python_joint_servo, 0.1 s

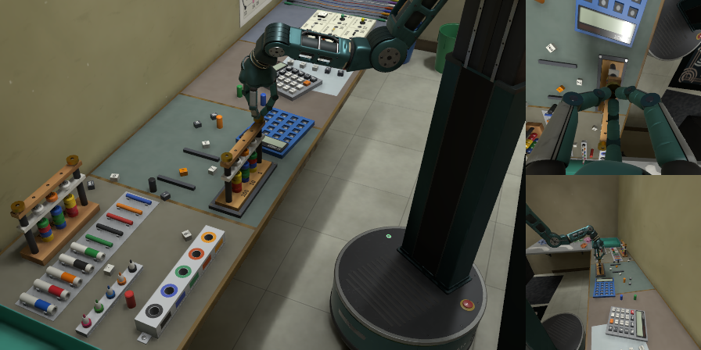R joints 30 22 82 -29 -78 -132, 456 -278 197, 0 1 -100, -19 98 2, 9, tips 0 -13 152, 10 6 153, -11 6 152. Torso joints 829. Base. Camera 1135 788 1008, -42 -65 -63, -84 54 0
arm.servo_j([0.528, 0.378, 1.438, -0.507, -1.354, -2.300])
arm.gripper.move(0.009)
arm.move_thumb(0.000, -0.013, 0.152)
arm.move_index(0.010, 0.006, 0.153)
arm.move_middle(-0.011, 0.006, 0.152)
torso.move(0.829)
base.move(0.000, 0.000, 0.000)

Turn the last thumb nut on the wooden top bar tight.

arm.servo_j([0.578, 0.322, 1.514, -0.278, -1.197, -2.720])
arm.move_index(0.010, 0.007, 0.153)
arm.move_middle(-0.011, 0.006, 0.153)
